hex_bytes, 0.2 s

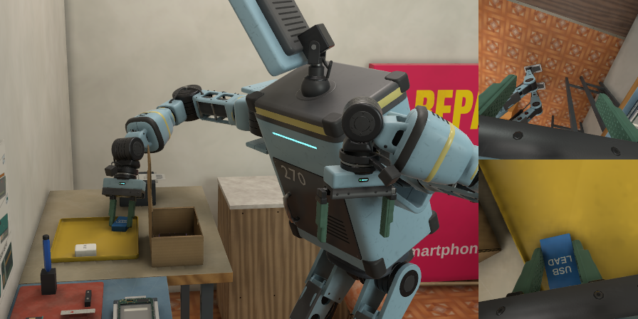R -314 672 1665, -4 89 -45, -99 0 10, 39. L 216 441 1073, 0 100 1, -97 1 -23, 110. Base. Camera 693, 1 28 96, 100 -2 0

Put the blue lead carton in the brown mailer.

800800800800800800BD0800800800800800800000800800800
